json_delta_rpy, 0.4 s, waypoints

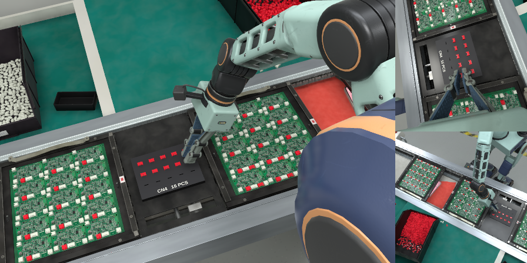R 450 358 75, -12 40 -91, 96 30 0, 8. Base. Camera -141 300 898, 62 4 -78, -1 -100 -6

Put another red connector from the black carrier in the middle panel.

{"arm": {"position": {"x": 12.6, "y": -159.4, "z": 7.5}, "rotation": {"roll": 2.8, "pitch": 1.0, "yaw": -0.1}, "grip": 0.04}}
